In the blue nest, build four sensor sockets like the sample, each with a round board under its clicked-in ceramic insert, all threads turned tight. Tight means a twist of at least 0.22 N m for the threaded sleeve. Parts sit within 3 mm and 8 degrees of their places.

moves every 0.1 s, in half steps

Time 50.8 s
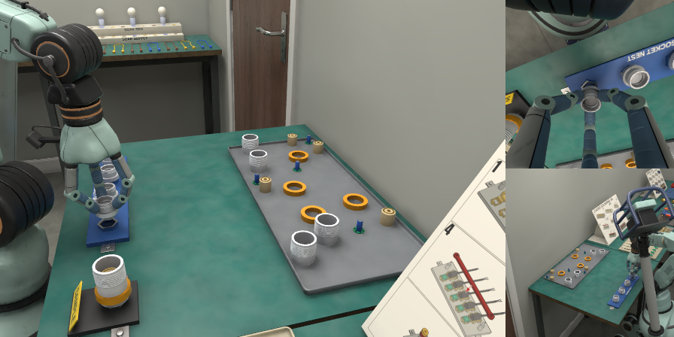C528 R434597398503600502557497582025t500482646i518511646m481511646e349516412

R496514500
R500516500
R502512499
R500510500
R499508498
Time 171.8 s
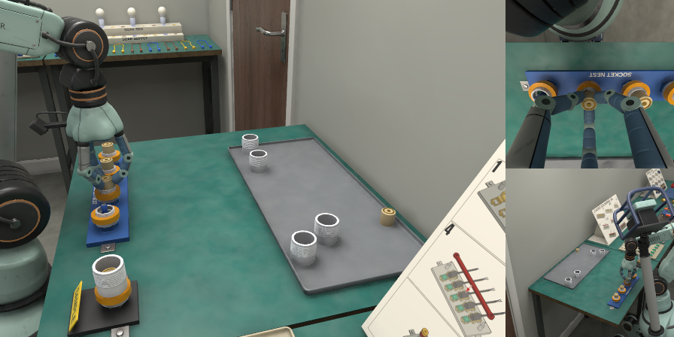C528 R429597418501600500526500597018t500483645i513508645m484509645e365515362

R500518500
Ri475485482m526486483
hold
R500510500
R500504500
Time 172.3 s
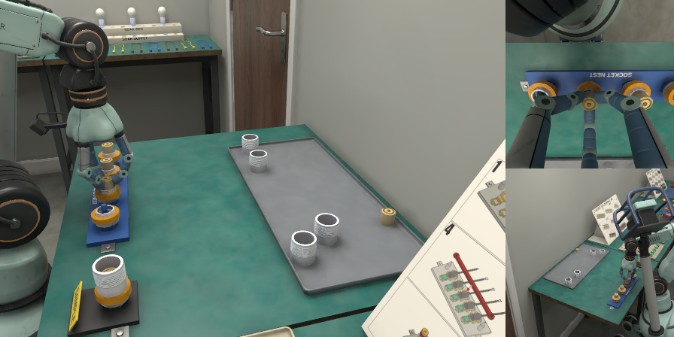C528 R429597418501600500526500597018t500483645i513508645m484509645e365514362

R500500500
R500496500
R500494500
R500494500
hold
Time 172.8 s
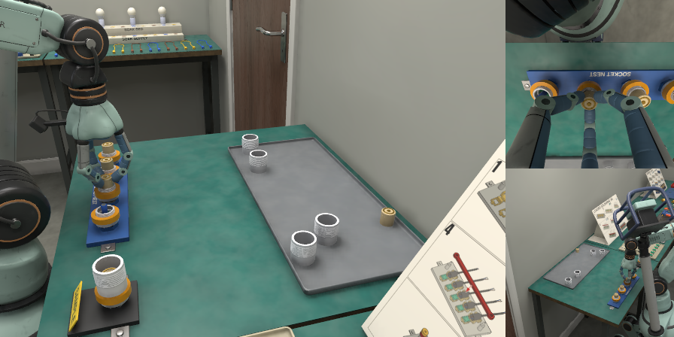C528 R429596418500600500526500597018t500483645i513507645m484509645e365515362

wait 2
R500502500
R500504500
R500504500
R500504500
hold
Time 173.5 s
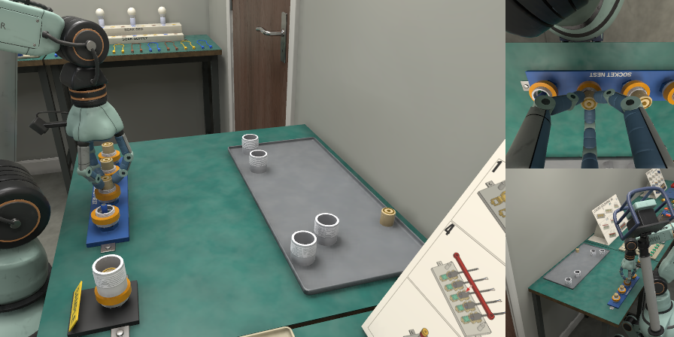C528 R429597418500600500526500597018t500483645i514507645m484509645e365514362

hold
R500500500t500516492i480489487m520488488
Rt500506498i493496497m507496497
R500498500t500499500i501500500m499500500
R500496500t500497500i502501500m497501500
R500488500t500495500i504502500m496502500
R502476499500502500500t500492500i508505500m494504500
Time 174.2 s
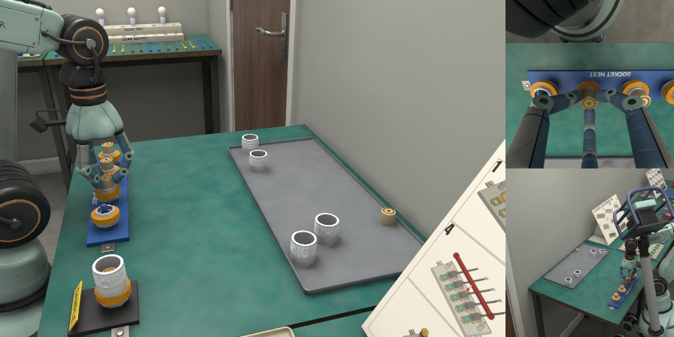C528 R429596418500600500526500597024t500480646i516509646m481511646e365515362

R518468497500506500500
R542464497500510500500m497502501
R571472495500514500500i502502501
R595482490499518498500t500500501
R606490486499520498500
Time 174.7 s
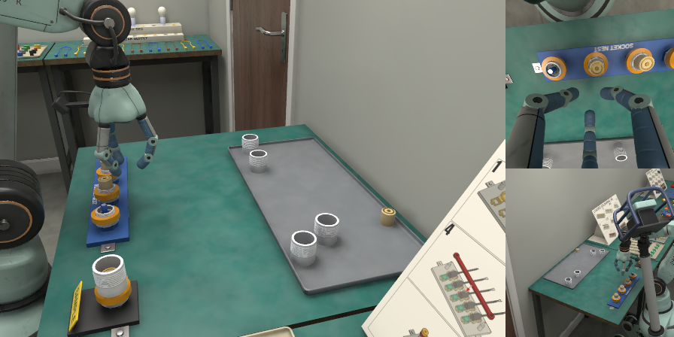C528 R443588417500600500536500593038t500473646i523514647m476514647e366509380

R610494484501520497500
R608496487501520497500
R611498488501520497500
R608502487499518496500
R608502487499520496500
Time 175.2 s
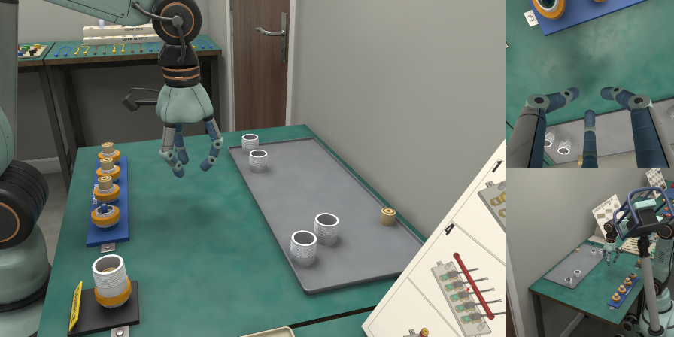C528 R473587413501600501553499585038t500473647i523514647m477514647e389504398

R611502488501520497500
R609504489501520497500
R609506489500520496500
R609506489500520496500
R607506489499520498500t500499500
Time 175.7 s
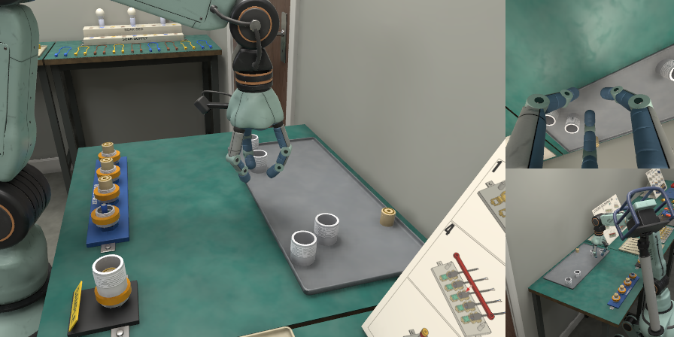C528 R500587409502600501567498574038t500473647i523514647m477514647e417507403

R609508489499520498500
R607510489501518497500
R607510489501518497500
R609510489501520497500
R609512489501520497500
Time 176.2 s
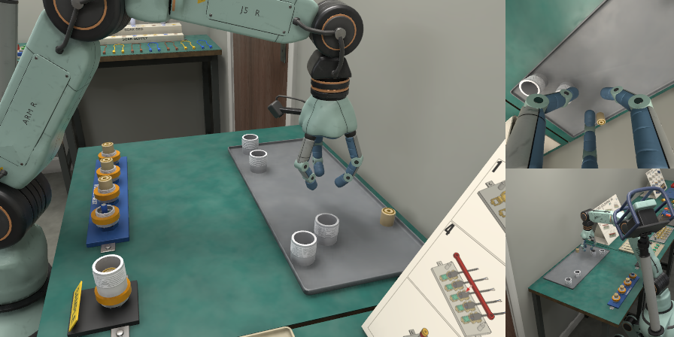C528 R533590405503600501581497559039t500472647i523514647m477514647e445520403

R601514490500520496500
R595516492500520496500
R577516494501518497500
R560516494501518497500
R541514495501520497500
